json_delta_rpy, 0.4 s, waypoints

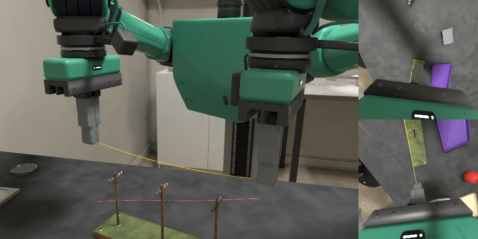R 638 201 143, 0 0 -100, 95 32 0, 0. L 552 462 143, 1 0 -100, 95 32 1, 0. Camera 845 626 298, -66 -70 -27, -73 68 0

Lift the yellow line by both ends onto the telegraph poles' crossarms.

{"right": {"position": {"x": 6.5, "y": 2.9, "z": -12.3}, "rotation": {"roll": 0.0, "pitch": 0.0, "yaw": -0.5}}, "left": {"position": {"x": 0.6, "y": 0.3, "z": -11.5}, "rotation": {"roll": 0.0, "pitch": -0.1, "yaw": 0.0}}}
